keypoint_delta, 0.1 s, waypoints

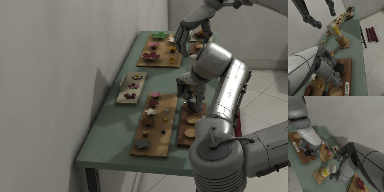R 143 491 1117, 0 100 0, -97 0 -26, 50, tips 13 18 134, 25 84 136, 6 84 135, -11 85 131. L 122 618 981, -3 100 -1, 43 0 -90, 12, tips 16 -30 122, 18 -70 123, 7 -47 73, -11 -45 65. Camera 645, -2 51 86, 100 5 0

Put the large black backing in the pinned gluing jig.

R500501500495499499503499502t500500500i500500500m500499500r500500500 L500500499498501505501500497t500501500i500501500m500499499r500500499
